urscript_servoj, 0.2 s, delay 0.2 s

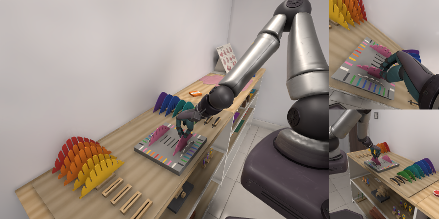R joints 46 49 73 140 -127 48 107, 412 119 104, 8 3 -100, 97 21 8, 0, tips 15 40 124, 25 52 125, 6 54 125, -10 43 56, -22 42 51. Torso joints 662. Base. Camera 14 503 524, 71 -52 -48, -61 -79 -5
servoj([0.8108, 0.8637, 1.2795, 2.4450, -2.2233, 0.8295, 1.8713])
rq_move(255)
set_thumb([0.015, 0.040, 0.124])
set_index([0.025, 0.052, 0.125])
set_middle([0.006, 0.054, 0.125])
set_ring([-0.010, 0.043, 0.056])
set_little([-0.022, 0.042, 0.051])
set_torso([0.662])
set_base([0.000, 0.000, 0.0000])

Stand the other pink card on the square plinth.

servoj([0.7824, 0.9101, 1.2379, 2.4449, -2.2815, 0.8621, 1.8966])
set_thumb([0.018, 0.056, 0.118])
set_index([0.021, 0.042, 0.121])
set_middle([0.005, 0.046, 0.121])
set_ring([-0.010, 0.042, 0.056])
set_little([-0.021, 0.042, 0.051])
